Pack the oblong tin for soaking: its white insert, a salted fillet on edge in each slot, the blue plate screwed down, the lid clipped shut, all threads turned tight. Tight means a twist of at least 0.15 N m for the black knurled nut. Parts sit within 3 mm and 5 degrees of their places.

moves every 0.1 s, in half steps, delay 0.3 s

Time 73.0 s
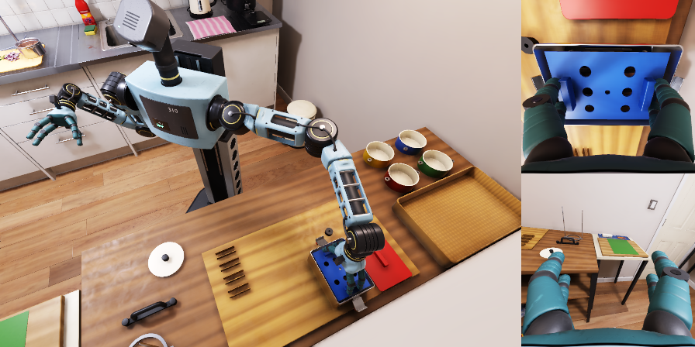C551 R320652411516514402404480482112t519434631i519566631m481566631r481434631e365697479 L559698313500600500538500407112t519567630i519431629m481431629r481568630e542630387

L498510501i500529507m500523506r500476506
L498510501
L498510501
L499508503
L499506503
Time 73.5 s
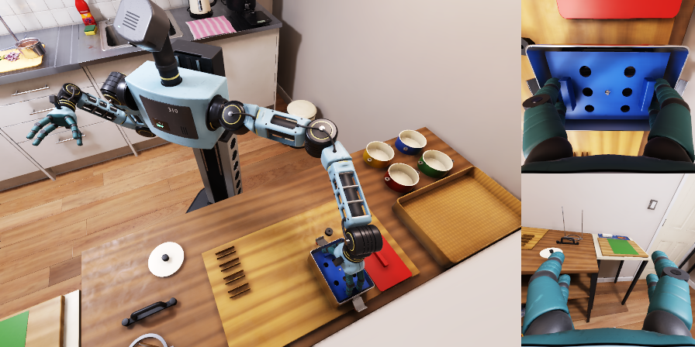C551 R320652411516514402404480482112t519434631i519566631m481566631r481434631e365697479 L559701313500600500538500407112t519567630i519431629m481431629r481568630e541630386

hold
L499498503
hold
hold
hold
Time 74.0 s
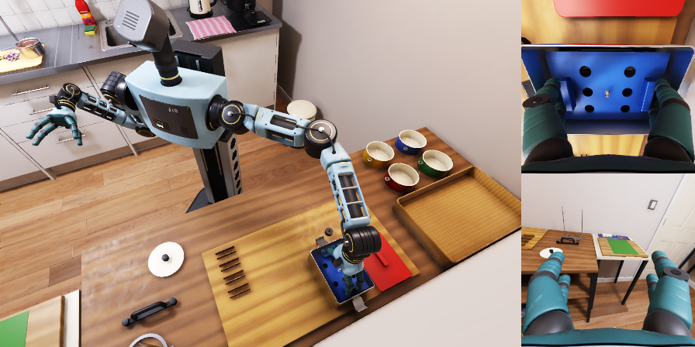C551 R320652411516514402404481482112t519434631i519566631m481566631r481434631e365697479 L559702313500600500538500407112t519568630i519431629m481431629r481568630e541631386

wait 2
Lt500488504i500522506m500518505r500482505
Lt500496501i500507503m500506502r500494502
Lt500501499i500499499m500499499r500501499
Lt500503498i500497498m500497498r500503498
Lt500504498i500496498m500496498r500504498
Li500497498m500497498r500503498
L499496503t500503498m500498499r500503498
L499484503m500499500
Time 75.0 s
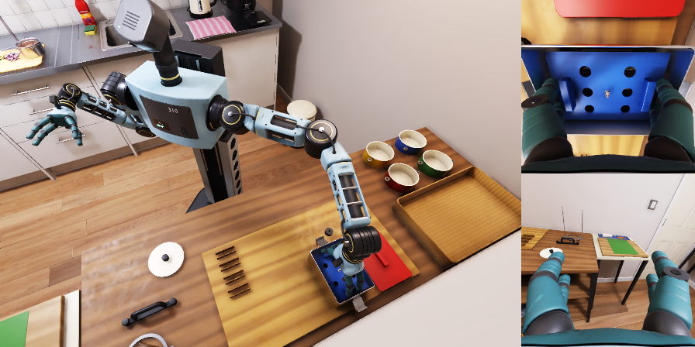C551 R320652411516514402404480482112t519434631i519566631m481566631r481434631e365697479 L559702313500600500538500407112t519570628i519428628m481428627r481570628e541631386

L499472503t500502499r500502499
L498460501
L498458501
L498468501
hold
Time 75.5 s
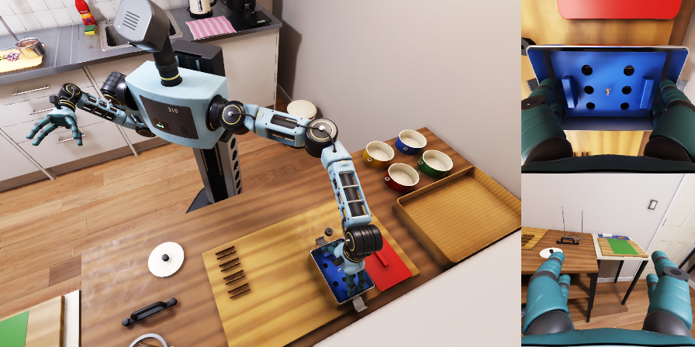C551 R320652411516514402404480482112t519434631i519566631m481566631r481434631e365697479 L559698314500600500538500407112t519573627i519426626m481426626r481573627e542630387

hold
hold
L498474512500492500500t500494504i500506504m500506504r500495504
L499452522500480500500t500487505i500512505m500512505r500489505
L499446548500458500500t500487504i500512504m500513504r500488504
L499456572500436500500t500487501i500512502m500513502r500486502
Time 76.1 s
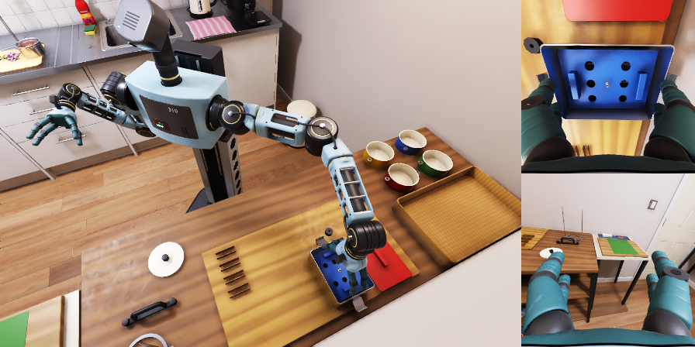C551 R320652411516514402404480482112t519434631i519566631m481566631r481434631e365697479 L559694314500600500538500408112t519574626i519426626m481426627r481574626e542629388

L500474590500420500500t500487500i500514501m500513501r500488501
L501488598501414502500t500488500i500513500m500512500r500487500
L500496600501410502500t500487500i500512500m500512500r500488500e502454589
L500500600501410502500t500487500i500512500m500511500r500488500
L500512600501410502500t500488500i500512500m500512500r500488500
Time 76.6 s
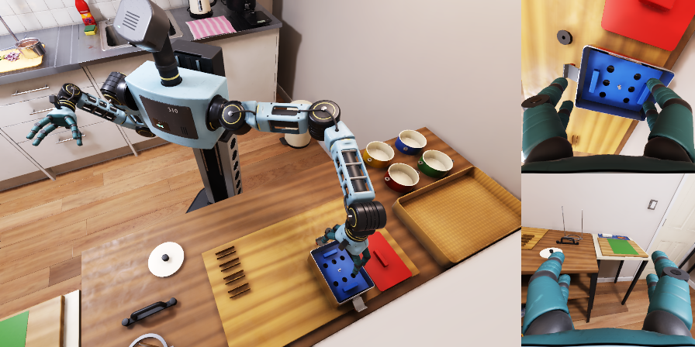C551 R320652411516514402404480482112t519434631i519566631m481566631r481434631e365697479 L560685326501600500572499430096t519555631i519443631m481443631r481557631e544618403

L499530594501416502500t500488500i500512500m500512500r500488500
L500560574501434502500t500488500i500512500m500511500r500488500
L499584548501456502500t500488500i500512500m500511500r500488500
L500586524501478502500t500488500i500512500m500512500r500488500e506516493
L500572509t500488500i500512500m500512500r500488500e507518486
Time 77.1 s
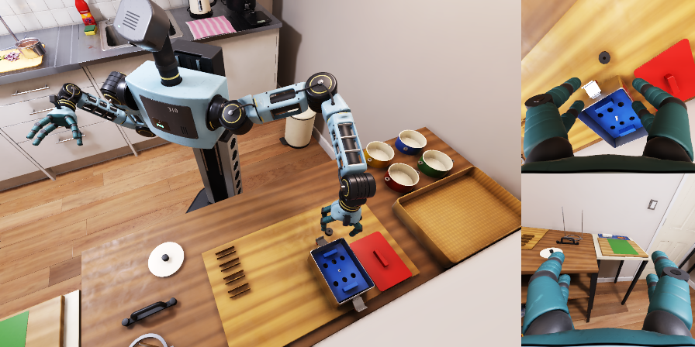C551 R320652411516514402404480482112t519434631i519566631m481566631r481434631e365697479 L560689347501600499599499489060t519536631i519460631m481460631r481540631e543610419

L497542503t500495500i500512500m500512500r500488500e506516489
Lt500495500i500511500m500511500r500489500
L498502501t500495499i500507498m500507498r500493498
Lt500483495i500521492m500522492r500479492
Lt500494498i500509497m500510497r500490497
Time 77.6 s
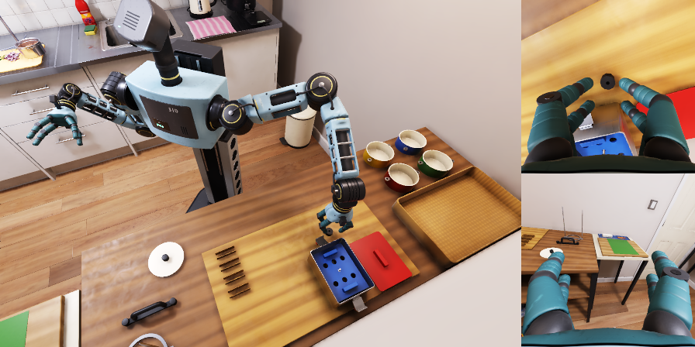C551 R320652411516514402404480482112t519434631i519566631m481566631r481434631e365697479 L560704352500600500600500504029t519521631i519476631m481476631r481524631e544612417

Lt500487495i500522491m500523491r500478491
Lt500508503i500492504m500492504r500508504
hold
L497500499i500487505m500488504
hold
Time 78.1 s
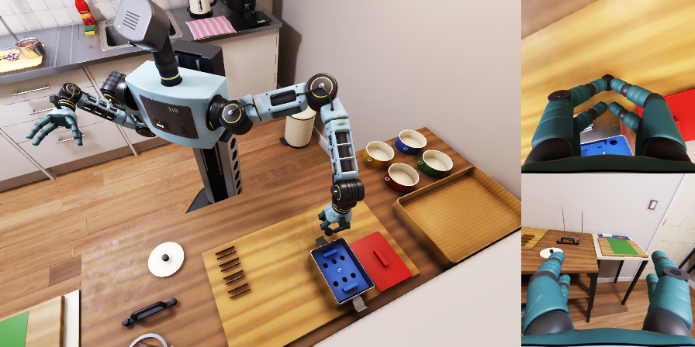C551 R320652411516514402404480482112t519434631i519566631m481566631r481434631e365697479 L560704352500600500600500503000t519508627i519495626m481494626r481506626e544613417

hold
L500498500t500501500
Lr500501500
hold
L498506501
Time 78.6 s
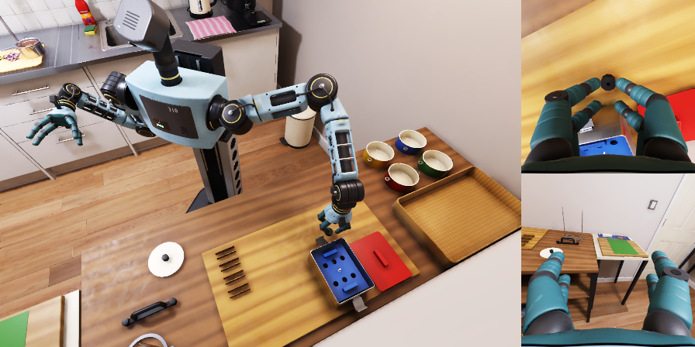C551 R320652411516514402404480482112t519434631i519566631m481566631r481434631e365697479 L560704351500600500600500503019t519518631i519482631m481482631r481517631e544613417

L498520501
L499534503
L499542503
L498540501
L498532501
L498520501
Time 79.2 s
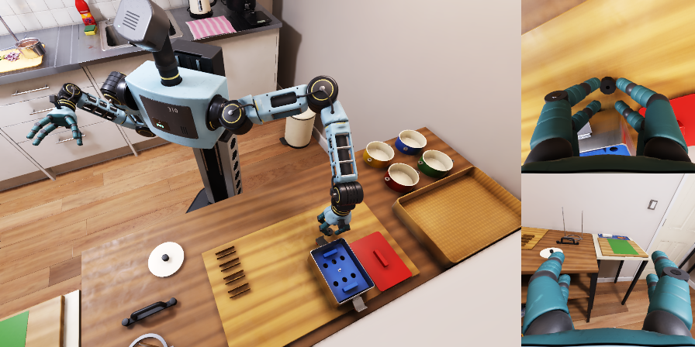C551 R320652411516514402404480482112t519434631i519566631m481566631r481434631e365697479 L560709352500600500600500503020t519518631i519482631m481482631r481518631e544614415

L500510500
hold
hold
hold
Lt500495500i500504500m500505500r500495500
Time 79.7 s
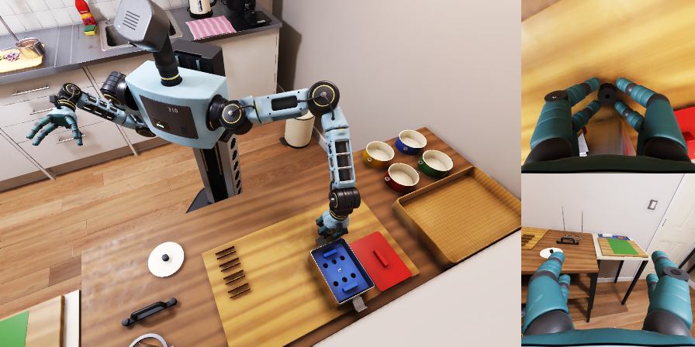C551 R320652411516514402404480482112t519434631i519566631m481566631r481434631e365697479 L560714352500600500600500503020t519518631i519482631m481482631r481518631e545615413

hold
Lt500495500i500504500
Lt500495500i500504500m500505500r500495500
Lt500495500i500504500m500505500r500495500
Lt500495500i500504500r500495500
Lt500495500i500504500m500505500r500495500
Lt500495500i500504500m500505500r500495500
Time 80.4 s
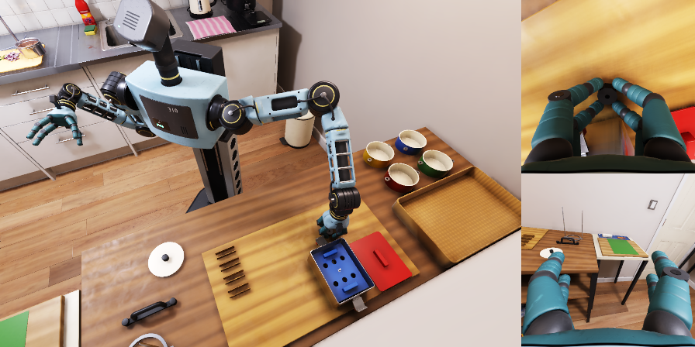C551 R320652411516514402404480482112t519434631i519566631m481566631r481434631e365697479 L560714352500600500600500503009t519512631i519487631m481487631r481512631e545615413

Li500499500m500505500r500500499
Lt500498498i500504498m500504498r500496498
Lt500493497i500510496m500510496r500490496
hold
L498494501
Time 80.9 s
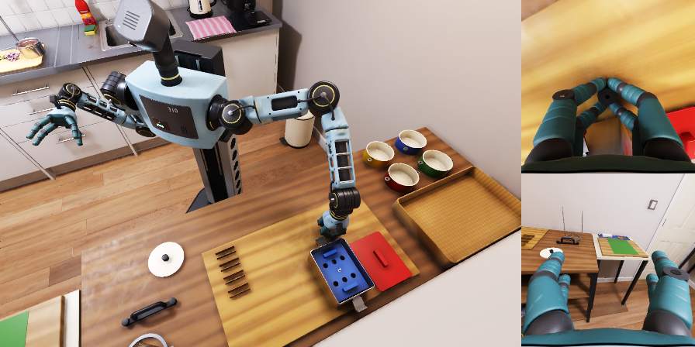C551 R320652411516514402404480482112t519434631i519566631m481566631r481434631e365697479 L560714352500600500600500503001t519506632i519489631m481492632r481509631e545615413

L498472501
L498444501500498500500
L498412496500494500500e492476532
L497392488500488500500e491478530
L499388472500472500500e494482511
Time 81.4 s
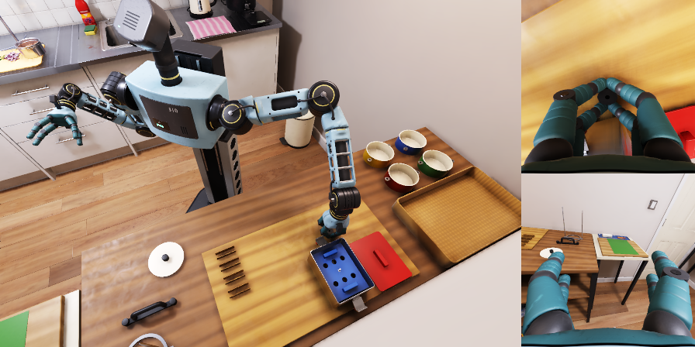C551 R320652411516514402404480482112t519434631i519566631m481566631r481434631e365697479 L560711351500600500600500503000t519504631i519492631m481494631r481506631e544614414

L498398455500454500500e497488488
L499430442500440500500e502500464
L497462434500432500500
L498486431500430500500
L496496432500430500500
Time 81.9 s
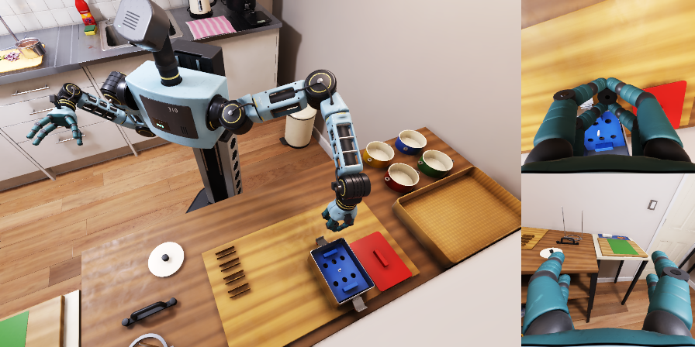C551 R320652411516514402404480482112t519434631i519566631m481566631r481434631e365697479 L560689346500600500597500523000t519504631i519492631m481494631r481506631e543610416

L496500432500430500500
L496500432500430500500
L496500432499430498500
L497500434499430498500
L496504436497432499500
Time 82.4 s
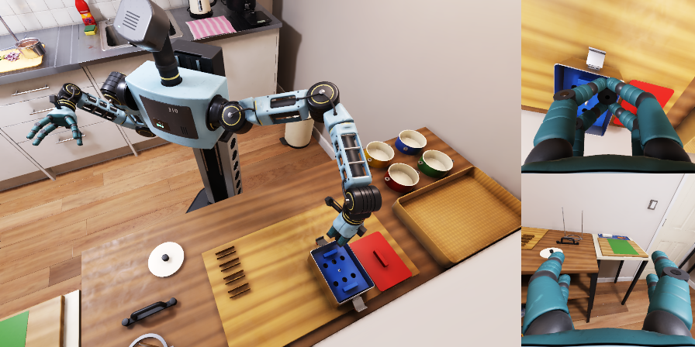C551 R320652411516514402404480482112t519434631i519566631m481566631r481434631e365697479 L560687331500600501572500569000t519504631i519492631m481494631r481506631e544615402

L499510442497438499500
L498520455497452499500
L498528470499466498500
L497524484499482498500
hold
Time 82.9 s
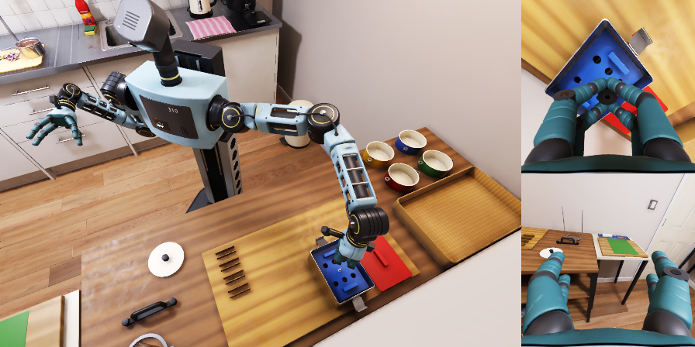C551 R320652411516514402404480482112t519434631i519566631m481566631r481434631e365697479 L559688317499600501529500596000t519504631i519492631m481494631r481506631e542624389

hold
hold
hold
hold
hold
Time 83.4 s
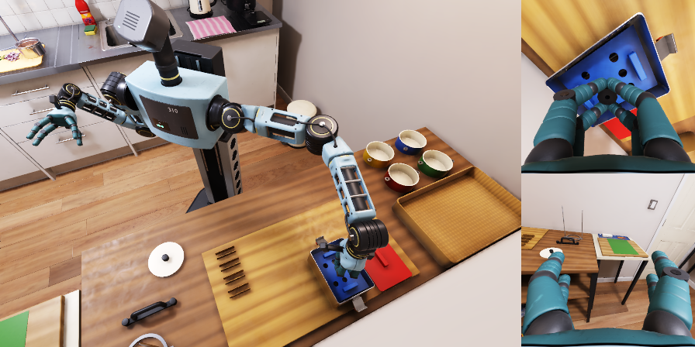C551 R320652411516514402404480482112t519434631i519566631m481566631r481434631e365697479 L559692313500600500518500598000t519504631i519492631m481494631r481506631e541627387

L499500503
L498504505
L498506505
L498508505
L499510503
L499512503
L498512501
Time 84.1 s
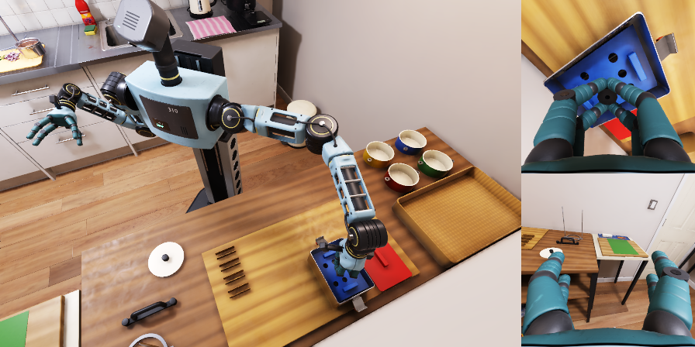C551 R320652411516514402404480482112t519434631i519566631m481566631r481434631e365697479 L559693314500600500518500598000t519504631i519492631m481494631r481506631e541627387

L499512503
L499512503
L497512503
L496510502
L498510501
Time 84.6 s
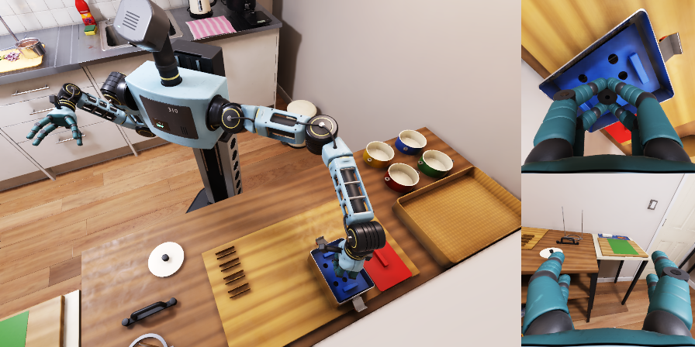C551 R320652411516514402404480482112t519434631i519566631m481566631r481434631e365697479 L559696314500600500518500598000t519504631i519492631m481494631r481506631e541627387

L498510501
L499512503
L499512503
L499512503
L498508501
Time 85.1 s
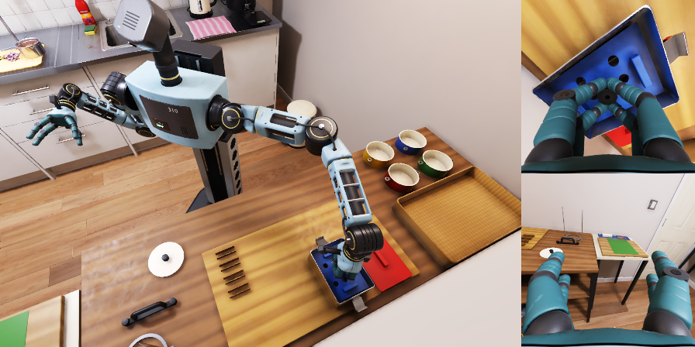C551 R320652411516514402404480482112t519434631i519566631m481566631r481434631e365697479 L559699314500600500518500598000t519504631i519492631m481494631r481506631e541628386

L498504501i500508497
L499498503
hold
hold
hold
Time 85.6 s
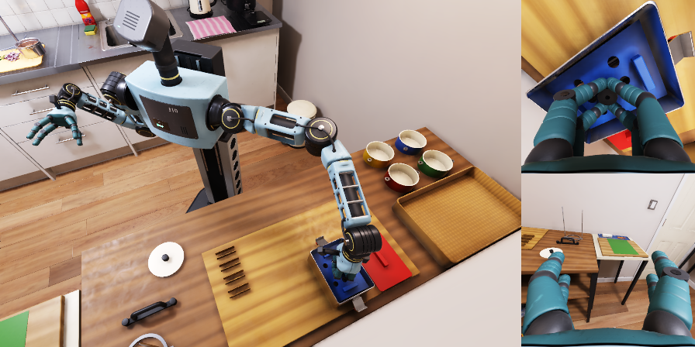C551 R320652411516514402404480482112t519434631i519566631m481566631r481434631e365697479 L559701314500600500518500598000t519504631i519492630m481494631r481506631e541629386

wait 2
L498500501500502500500
L498500501500512500500t499493496i500512494m500512494r500488494
L498500501500550500500t499492496i500514494m500514493r500486493
L498500501500592500500
L499498503500620500500t499495498i500510496m500509496r500490496
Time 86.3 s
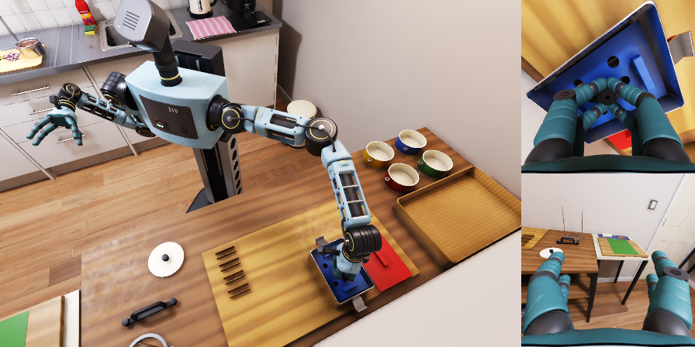C551 R320652411516514402404480482112t519434631i519566631m481566631r481434631e365697479 L559701314500600500520500598000t519504631i519492631m481495631r481505630e541629386

L499498503500630500500t499494497i500511495m500510495r500489495
L499498503500634500500i500512494m500511494r500488494
L499498503500634500500t499493497
L499498503500634500500
L499498503500634500500
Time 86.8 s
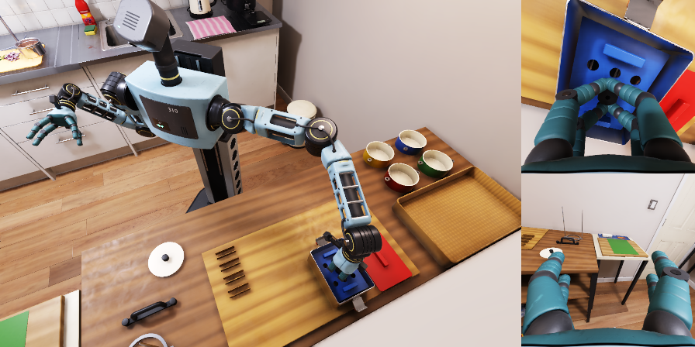C551 R320652411516514402404480482112t519434631i519566631m481566631r481434631e365697479 L559701314500600500586500551000t519502629i519494630m481497630r481503630e541628386

L499498503500634500500
L499498503500634500500
L499498503500634500500
L499498503500634500500
L499498503500634500500
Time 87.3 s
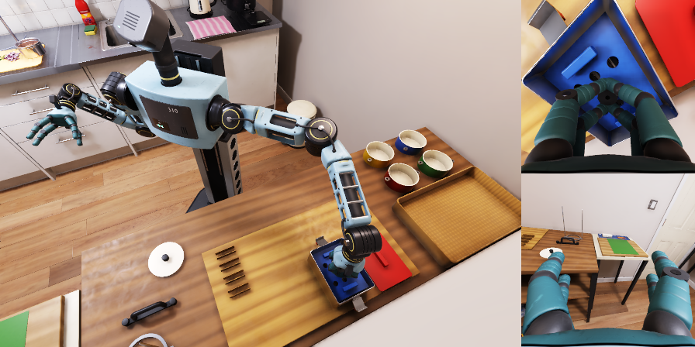C551 R320652411516514402404480482112t519434631i519566631m481566631r481434631e365697479 L559701314500600500588500453000t519501630i519495630m481497630r481503630e541628386

L498498501500632500500
L498498501500632500500
L499498503500634500500
L499498503498634501500
L499498503498634501500
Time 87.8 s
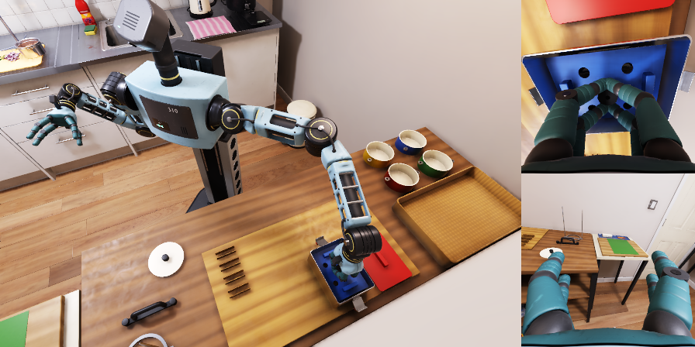C551 R320652411516514402404480482112t519434631i519566631m481566631r481434631e365697479 L559701314500600501507501400000t519501630i519494630m481497630r481503630e541629386

L499498503500634500500
L498498501500634500500
L498498501500634500500
L500498500500632500500
L499498503500632500500
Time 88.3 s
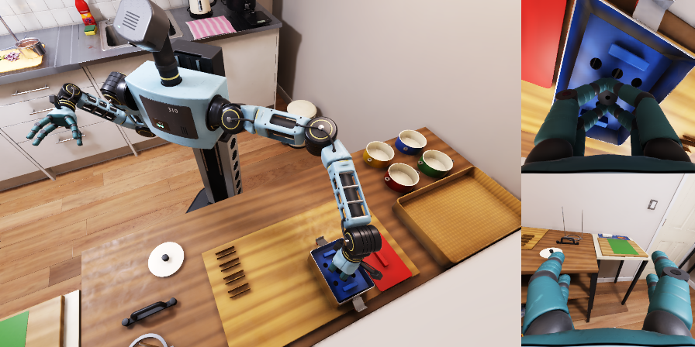C551 R320652411516514402404480482112t519434631i519566631m481566631r481434631e365697479 L559701314500600500418500442000t519501630i519495630m481497630r481503630e541628386

L499498503500634500500
L499498503500634500500
L499498503501634502500
L498498501501634502500
L498498501501626502500
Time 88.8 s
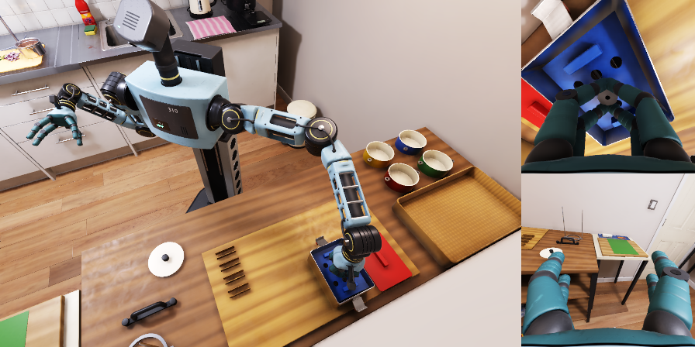C551 R320652411516514402404480482112t519434631i519566631m481566631r481434631e365697479 L559701314500600500408500539000t519501630i519495630m481497630r481504630e541628386

L498498501498588501500
hold
L498498501500514500500
hold
hold
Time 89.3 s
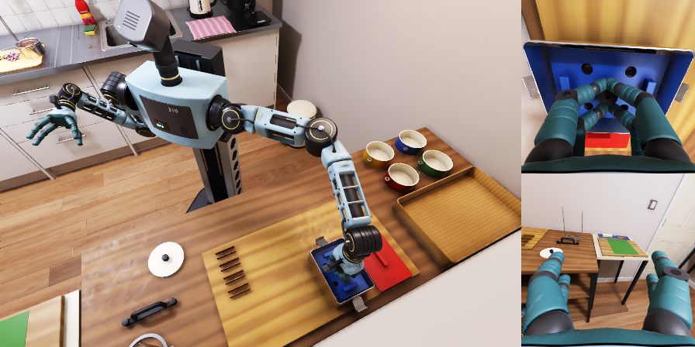C551 R320652411516514402404480482112t519434631i519566631m481566631r481434631e365697479 L559701314500600500462500593000t519501630i519495630m481497630r481504630e541628386

L499496503500496500500
L499494503499494498500t499499499i500507497m500505497r500494497
L499492503499492498500t499509501i500496500m500494500r500505500
L499490503500484500500t499515501i500489501m500487501r500513501
L499492503500448500500t499515501i500488501m500486501r500514501
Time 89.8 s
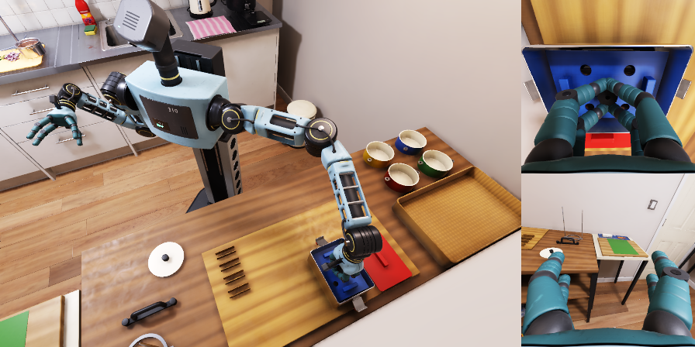C551 R320652411516514402404480482112t519434631i519566631m481566631r481434631e365697479 L559701314500600501462499593000t519502630i519495630m481497630r481503630e541628386

L499494503500406500500t500513501i500488501m500486502r500513501
L498498501499378498500t500506501i500494501m500493501r500507501
L498498501499368498500t500501500i500498500m500498500r500502500
L498498501500366500500t500498500i500501500m500501500r500499500
L499498503500364500500
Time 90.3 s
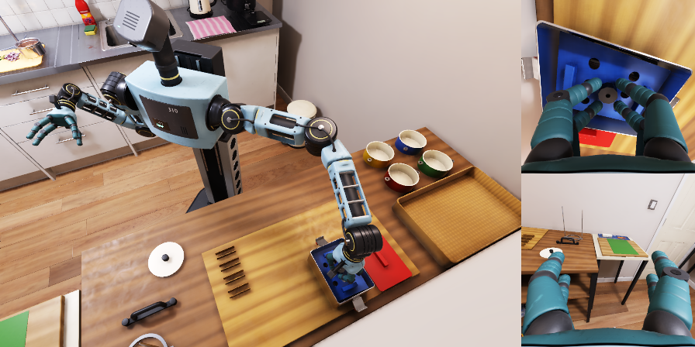C551 R320652411516514402404480482112t519434631i519566631m481566631r481434631e365697479 L559700314500600501424499565021t519519631i519482631m481482631r481518631e541628386

L499498503500364500500
L499498503499364498500
L499498503499364498500
L498498501499364498500
L496498502500366500500
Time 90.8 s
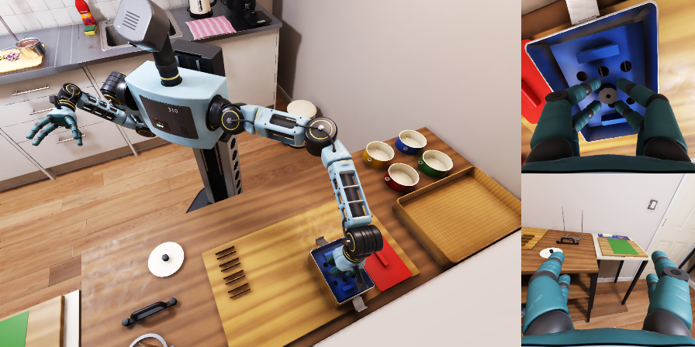C551 R320652411516514402404480482112t519434631i519566631m481566631r481434631e365697479 L559700314500600501405500468019t519517631i519483631m481483631r481517631e541628386

L497498503500366500500
L499498503500364500500
L499498503500364500500
L498498501500364500500
L498498501500366500500
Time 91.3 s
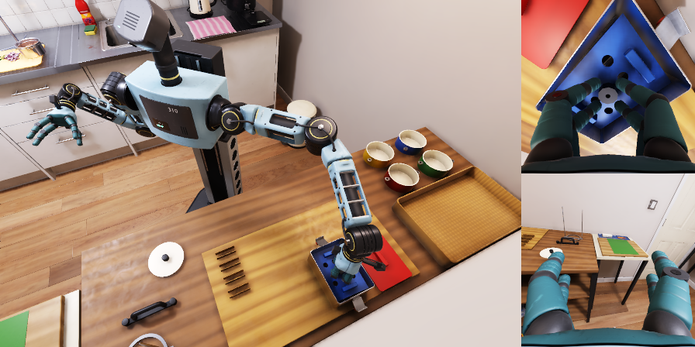C551 R320652411516514402404480482112t519434631i519566631m481566631r481434631e365697479 L559700314500600500478500402019t519517631i519483631m481483631r481517631e541627386

L499498503502366499500
L499498503502364499500
L499498503500364500500
L498498501499364498500
L498498501499366498500e502504504
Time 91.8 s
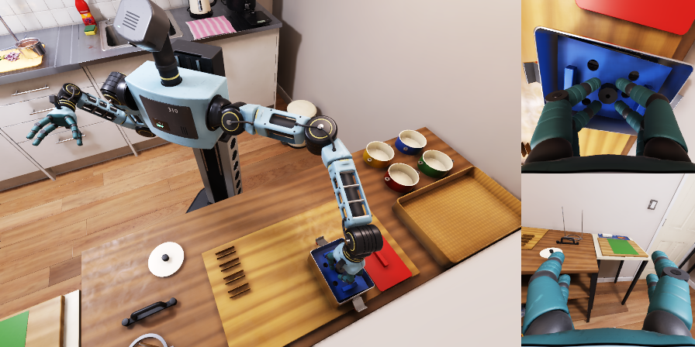C551 R320652411516514402404480482112t519434631i519566631m481566631r481434631e365697479 L559700314500600500573501431019t519517631i519483631m481483631r481517631e541627386

L498498501500366500500
L499498503500364500500
L499498503500364500500
L499498503500364500500
L498498501500366500500
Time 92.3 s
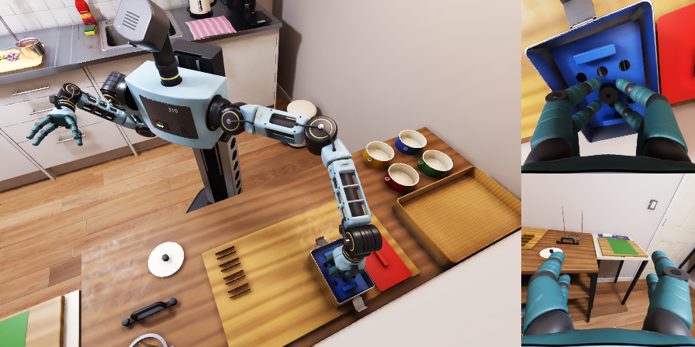C551 R320652411516514402404480482112t519434631i519566631m481566631r481434631e365697479 L559700314500600500596500527019t519517631i519483631m481483631r481517631e541627386

L499498503500364500500
L499498503500372500500
L499496503500410500500
hold
L498498501500486500500
